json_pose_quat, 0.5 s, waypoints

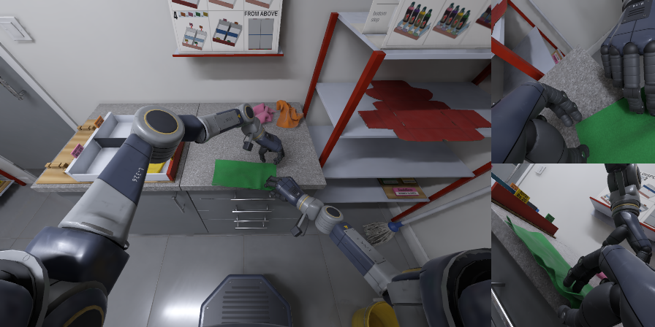R 472 -101 2, 50 45 -74, 55 49 68, 24, tips 15 27 125, 24 66 126, 6 66 126, -10 40 66, -21 40 60. L 578 -101 51, 0 -1 -100, 7 100 -1, 31, tips 15 -24 125, 24 -70 125, 7 -70 125, -10 -40 66, -21 -39 59. Base. Head 0 52. Camera 109 -1 633, 61 0 -79, 0 -100 0
{"right": {"position": [0.472, -0.101, 0.002], "rotation": [0.147, 0.378, 0.852, 0.331], "gripper": 0.024, "thumb": [0.015, 0.027, 0.125], "index": [0.024, 0.066, 0.126], "middle": [0.006, 0.066, 0.126], "ring": [-0.010, 0.040, 0.066], "little": [-0.021, 0.040, 0.060]}, "left": {"position": [0.578, -0.101, 0.051], "rotation": [0.002, 0.037, 0.999, -0.003], "gripper": 0.031, "thumb": [0.015, -0.024, 0.125], "index": [0.024, -0.070, 0.125], "middle": [0.007, -0.070, 0.125], "ring": [-0.010, -0.040, 0.066], "little": [-0.021, -0.039, 0.059]}, "base": [0.000, 0.000, 0.000], "head": [0.000, 0.908]}

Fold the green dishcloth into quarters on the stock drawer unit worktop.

{"right": {"position": [0.474, -0.097, 0.006], "gripper": 0.005, "thumb": [0.015, 0.037, 0.125], "index": [0.024, 0.057, 0.125], "middle": [0.006, 0.056, 0.125], "ring": [-0.010, 0.040, 0.065]}, "left": {"index": [0.024, -0.069, 0.125]}}
